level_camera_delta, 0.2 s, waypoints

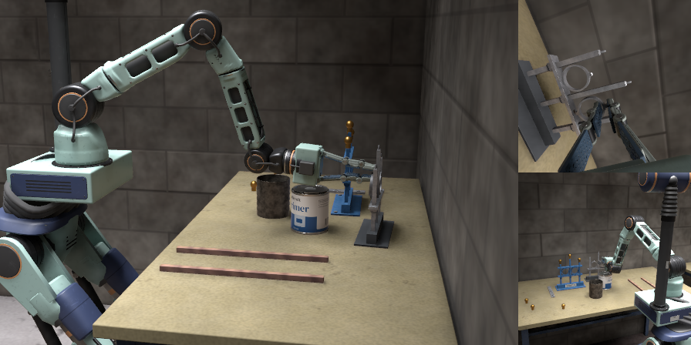R 270 364 1555, 96 8 -27, 7 -100 -2, 14. Base. Camera 533, 0 23 97, 100 0 0

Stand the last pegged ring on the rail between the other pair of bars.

R509504498500500500486 B500500500
